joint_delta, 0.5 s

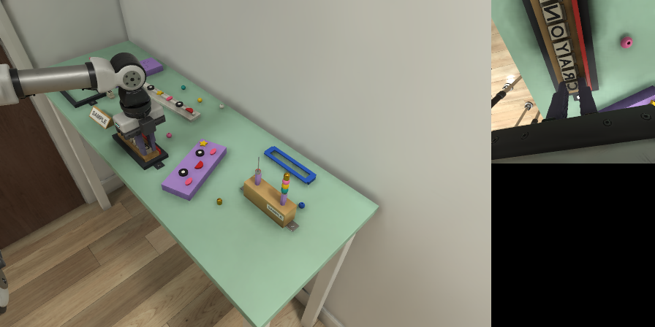R joints -68 97 97 104 85 82 -104, 718 146 39, 0 1 -100, 93 -36 -1, 17. Torso joints 594. Base. Camera 252 -358 629, 64 30 -71, 43 -90 1

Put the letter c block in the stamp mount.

R500498499496496501505515
